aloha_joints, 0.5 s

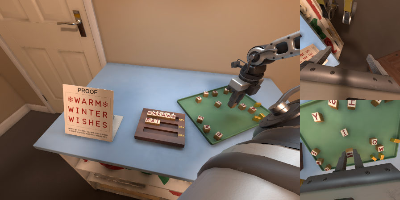R joints 21 120 -65 103 -65 48 -2, 213 -578 80, 0 0 -100, -28 -96 0, 21. L joints -21 132 46 132 -49 76 -118, 283 189 277, 0 0 -100, 0 100 0, 110. Torso joints 355. Base. Head -37 43. Camera 105 -50 473, 58 -44 -68, -61 -79 0
[-0.361, 2.311, 0.808, 2.312, -0.853, 1.331, -2.059, 1.00, 0.368, 2.090, -1.129, 1.801, -1.129, 0.835, -0.042, 0.19, 0.355, 0.000, 0.000, 0.000, -0.653, 0.751]

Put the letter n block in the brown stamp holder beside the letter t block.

[-0.361, 2.311, 0.808, 2.312, -0.853, 1.330, -2.059, 1.00, 0.222, 1.996, -0.757, 2.112, -1.426, 0.938, 0.120, 0.11, 0.355, 0.000, 0.000, 0.000, -0.653, 0.751]
